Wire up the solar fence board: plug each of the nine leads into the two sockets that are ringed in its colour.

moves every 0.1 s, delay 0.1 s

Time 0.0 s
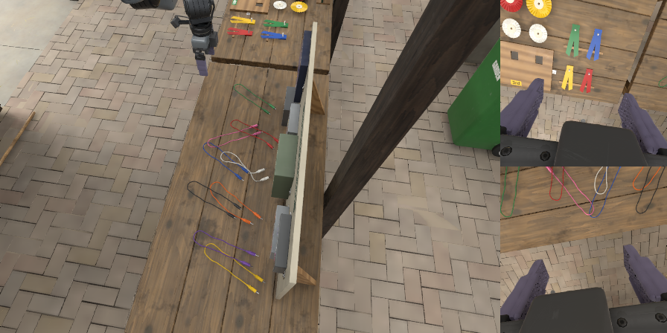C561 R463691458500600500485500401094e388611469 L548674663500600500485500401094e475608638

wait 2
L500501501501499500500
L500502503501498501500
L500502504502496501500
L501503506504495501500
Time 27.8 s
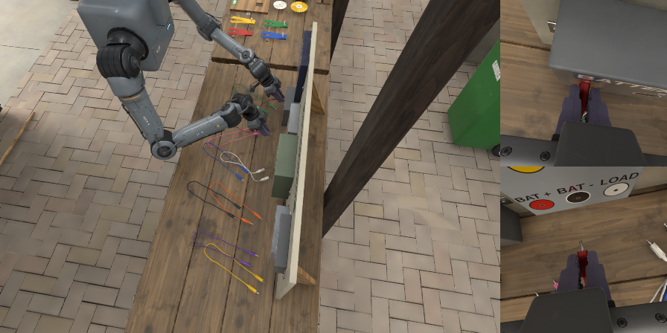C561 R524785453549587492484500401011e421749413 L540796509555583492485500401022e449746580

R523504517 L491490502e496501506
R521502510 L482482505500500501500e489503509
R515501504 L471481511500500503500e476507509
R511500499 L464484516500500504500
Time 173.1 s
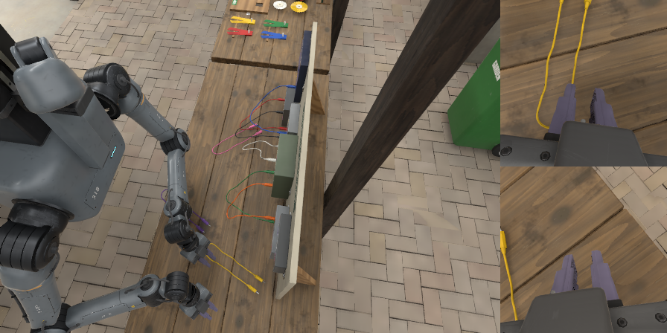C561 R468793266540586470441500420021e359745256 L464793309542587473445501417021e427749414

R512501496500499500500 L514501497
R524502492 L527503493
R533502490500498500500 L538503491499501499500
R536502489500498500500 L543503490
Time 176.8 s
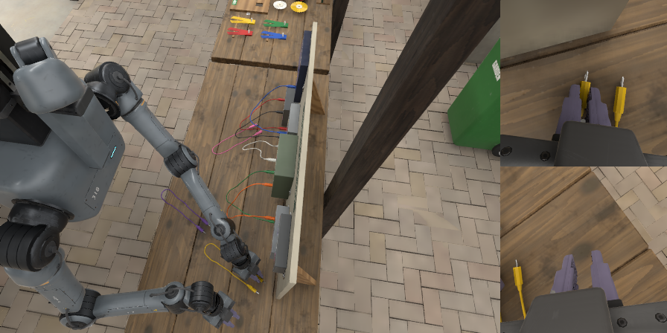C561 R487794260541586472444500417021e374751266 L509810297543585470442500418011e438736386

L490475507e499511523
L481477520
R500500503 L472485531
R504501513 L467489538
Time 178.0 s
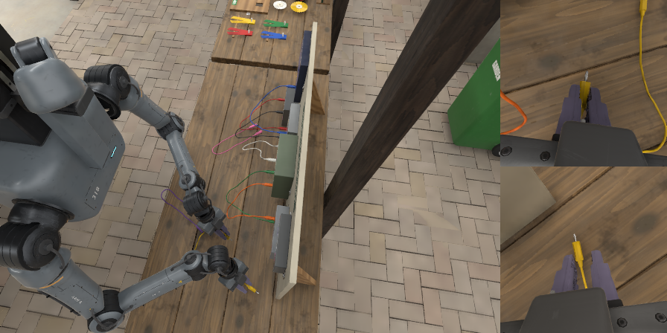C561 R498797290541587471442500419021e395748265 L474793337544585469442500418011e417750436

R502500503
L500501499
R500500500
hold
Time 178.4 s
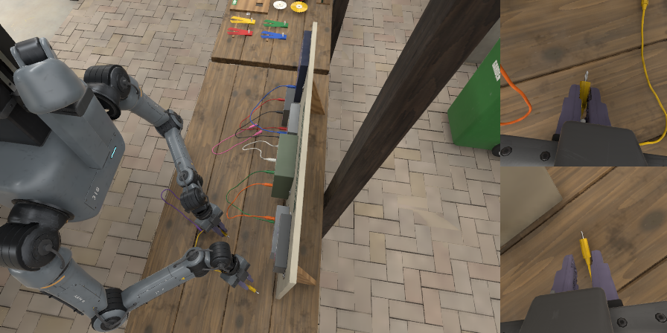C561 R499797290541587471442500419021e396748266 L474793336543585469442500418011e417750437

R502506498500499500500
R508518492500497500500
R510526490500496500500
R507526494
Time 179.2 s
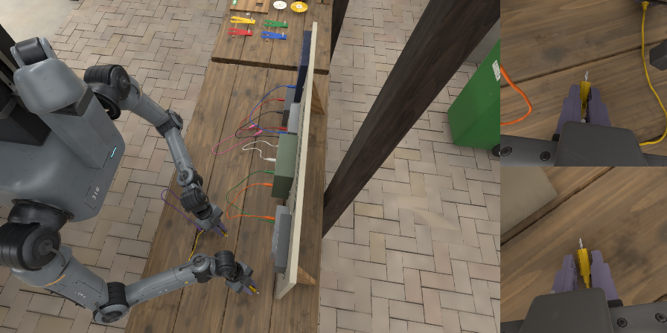C561 R502811287543586473446500416021e395750271 L474793337544585470442500418011e417750437

R500500500
R500500500500500500479
hold
hold
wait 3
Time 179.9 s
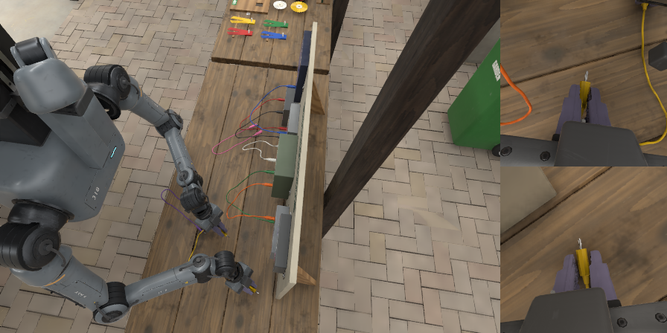C561 R502811287543586473446500416012e395750271 L474793336543585470442500418011e417750437

hold
hold
R498486501 L493490513500497500500
R497472502500498500500 L490480527500493500500
R498463507500495501500 L501475533500491500500
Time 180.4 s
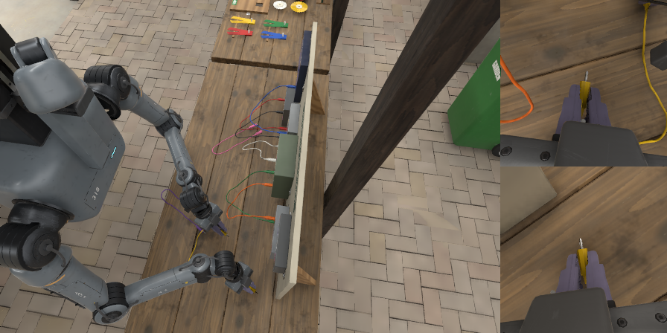C561 R502806287543586473446501416012e394750269 L472790340544585471445500416011e415749442

R501458510500492500500 L518471532500491500500
R505454510500489500500 L529470530500491500500
R505453511499488500500 L532472529500490500500
R505453513500488500500 L535471530501490500500
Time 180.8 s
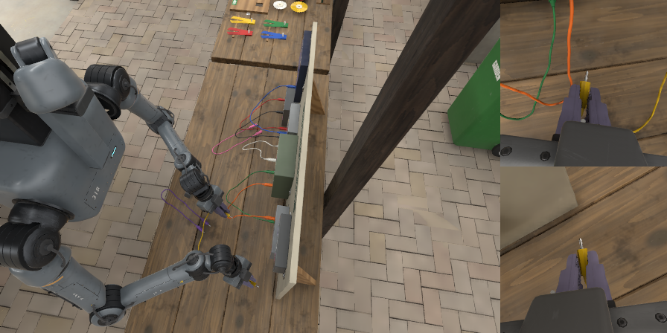C561 R503787291546587479459500409012e394750270 L480778355548585477457500410011e403753438

R506453514500488500500 L536471531501490500500
R505453513500488500500 L536471531500490499500
R505455512500488500500 L535472530500490499500
R504462511500490500500 L535471530501491500500
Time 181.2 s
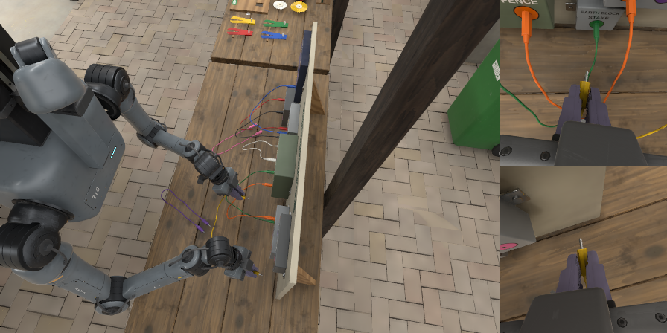C561 R505766297549586488476500403012e398752281 L495765368551585484471500404011e402755424

R504471508500493500500 L534472529501491500500
R502484504499496500500 L529476524500492500500
L522482519500494500500
R499501500500500500500 L511490510500496500500
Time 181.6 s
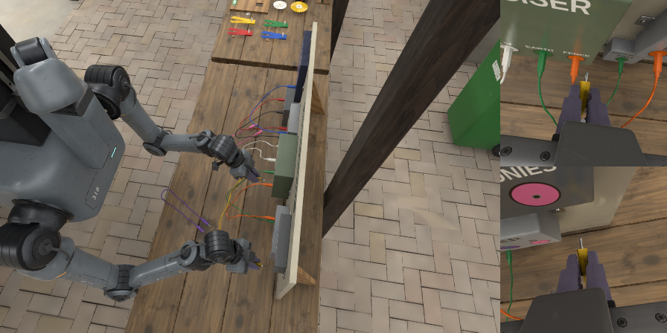C561 R506756300550586492486500401012e401752285 L510753381552585492484500401011e411754416

hold
L500500500
hold
hold
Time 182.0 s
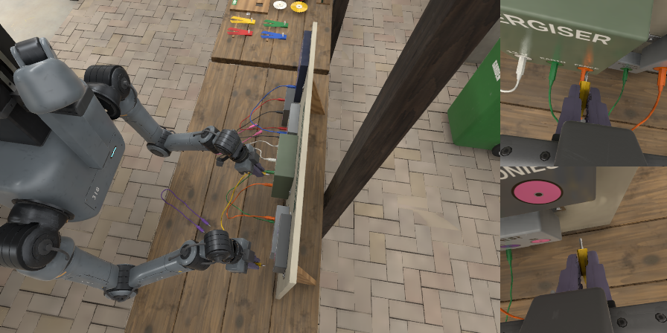C561 R506756300550586493486500401012e401752285 L511752382552585492486500401011e412754416

B499502500
B498508500
R500500501 B496517500
B494526500
B491534500
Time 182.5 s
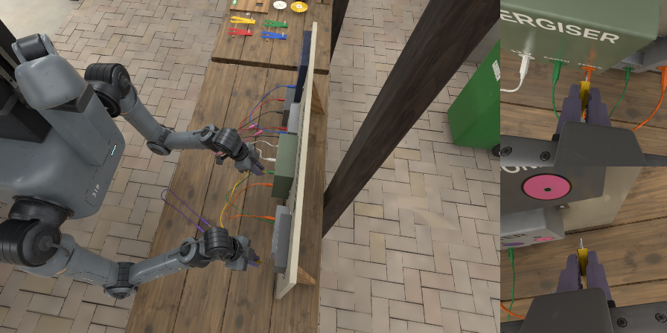C561 R505756305550586493486500401012e400752292 L510753386552585492486500401011e412754424

B489540500
B488547500
B487553499
B485558499
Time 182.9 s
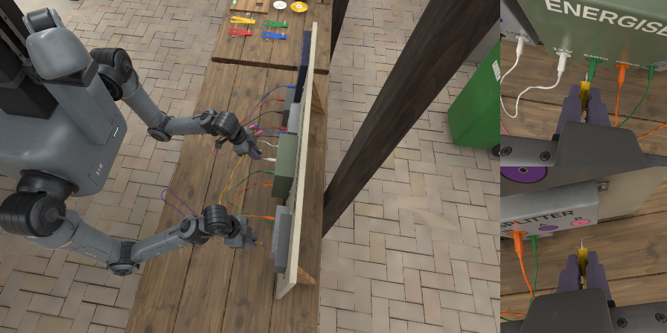C561 R503756324550586493486500401012e398752313 L508753406552585492486500401011e409754444

B484561500
B483564500
B483565500
B483566500
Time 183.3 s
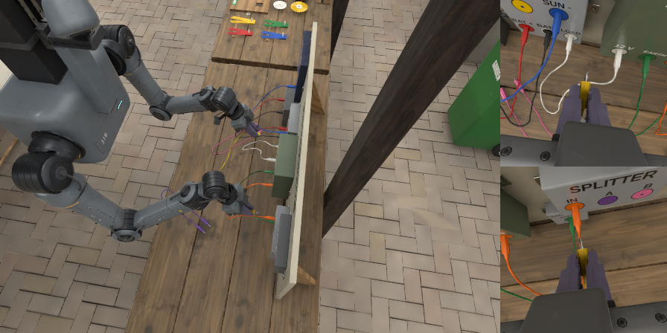C561 R500756357550586493485500401012e395752342 L505753439552585492486500401011e406754473

B483565499
B484563499
B485560500
B485556500
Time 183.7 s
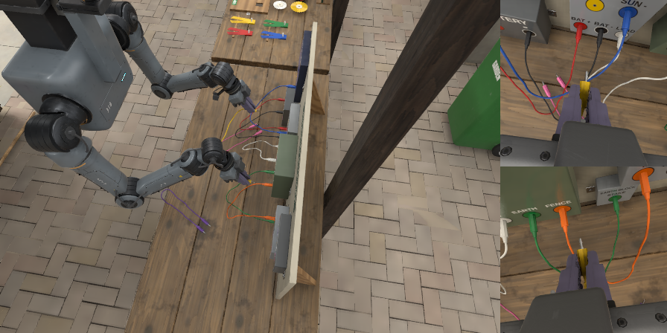C561 R497756382550586493485500401012e392752371 L502753464552585492486500401011e403754502

B486551500
B488544500
B491538500
B493531500
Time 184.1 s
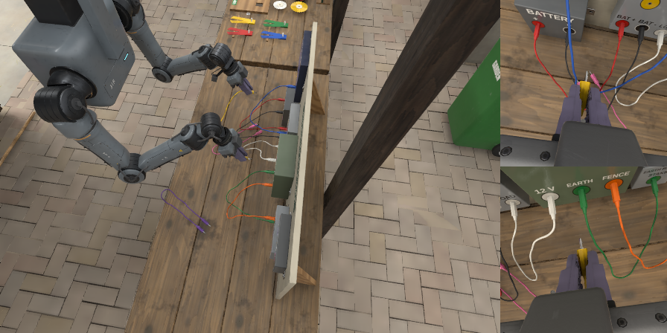C561 R494756407550586493485500401012e389752392 L499753489552585492485500401011e401754523

B494523500
B496514499
B498506499
hold
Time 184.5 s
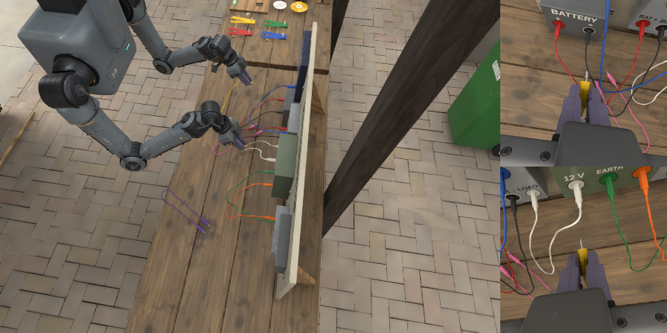C561 R493756414550586492485500401012e388752400 L499753496552585492485500401011e400754531

hold
hold
hold
hold
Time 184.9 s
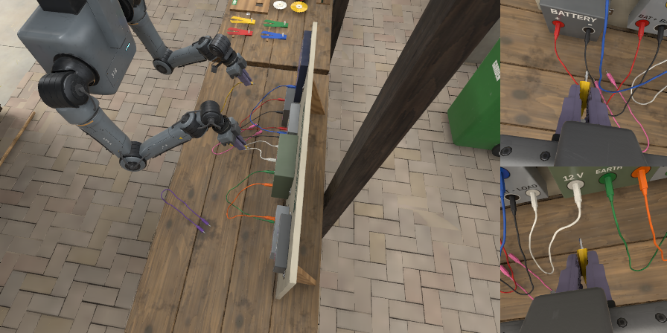C561 R493756414550586492485500401012e388752399 L499753495552585492485500401011e400754531

R510500512 L510497508
R520500525 L522495517
R528499533 L531492524
R530499536 L533492527
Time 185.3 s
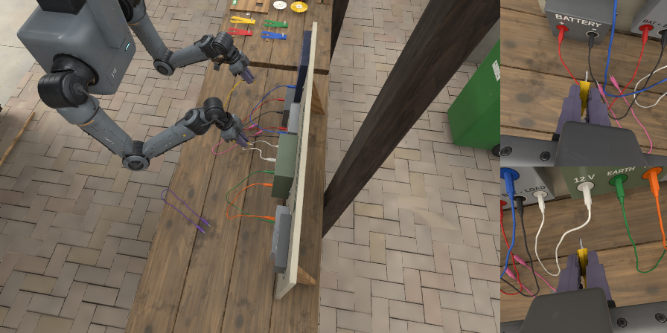C561 R499756421550586492485500401012e397749400 L505751501552585492485500401011e405753526

R530500538 L533492528
R530500537 L534491528
R525500530 L534491528
R518500522 L532492526
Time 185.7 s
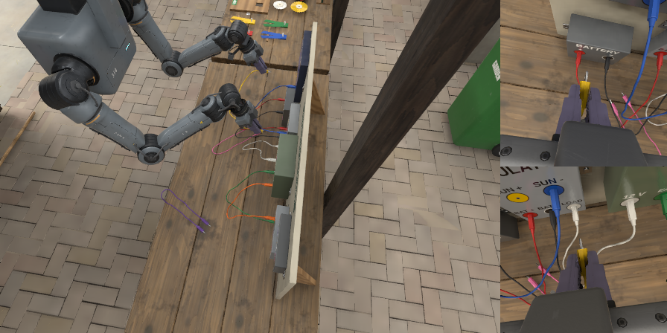C561 R512756437550586492485500401012e410742405 L520748513552585492485500401011e417748522

R509500512 L526494521
L519496516
L509498509
L502499502
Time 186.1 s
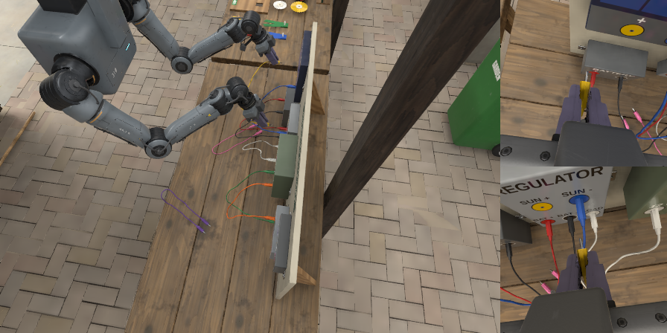C561 R516756442550586492485500401012e413740407 L531745522552585492485500401011e424744522

hold
L500500500500501500500
hold
L500500500500500500500
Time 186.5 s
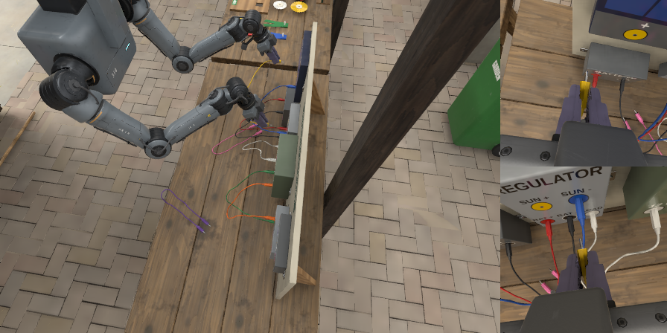C561 R516756442550586492485500401012e413740407 L531745522552585492484500401011e424744522

hold
hold
R500500499
hold
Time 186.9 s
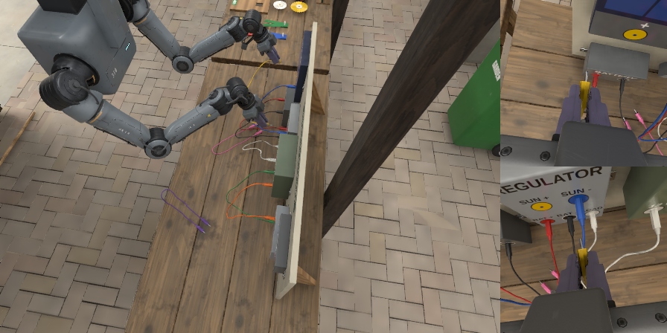C561 R516756441550586492485500401012e413740407 L531745522552585492485500401011e424744522

hold
hold
L501504484
L504507469
L511508464
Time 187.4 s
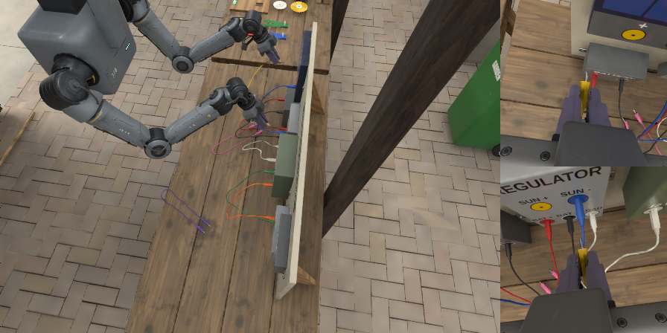C561 R516756441550586492485500401012e413740407 L531746517552585492485500401011e424744523

L518507467
L520503479
R500500500 L517500491
L515499496
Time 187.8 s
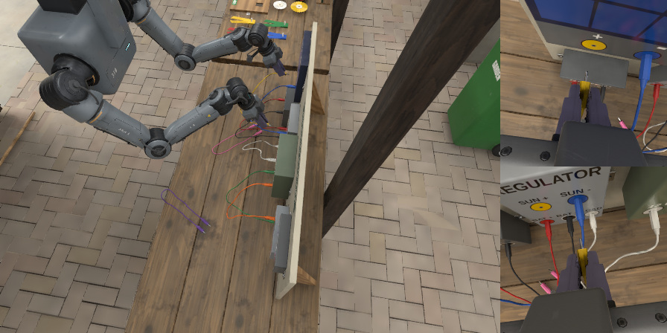C561 R516756441550586492485500401012e413740407 L539749506552585492485500401011e430740524

L513500497
L511499498
L509499499
L508499499
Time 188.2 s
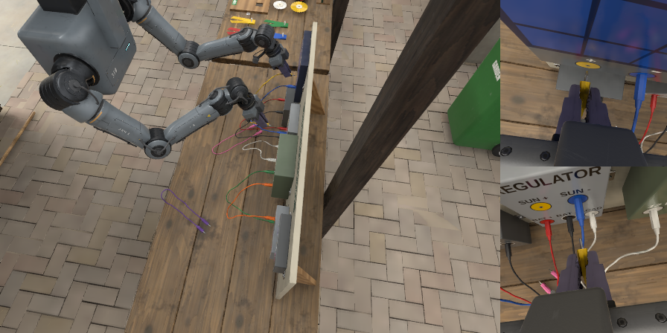C561 R516756441550586492485500401012e412740407 L544748504552585492485500401011e434737524

L507499499
L505499499
hold
hold
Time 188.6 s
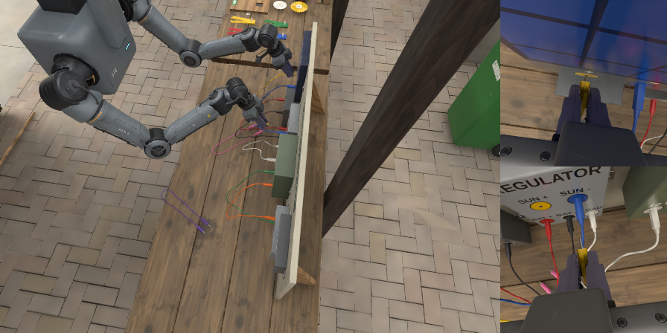C561 R516756441550586492485500401012e412740407 L546748504552585492485500401011e436736524

hold
L505498499500500498500
L510497499
L511496498499500498500
L512495498499500497500
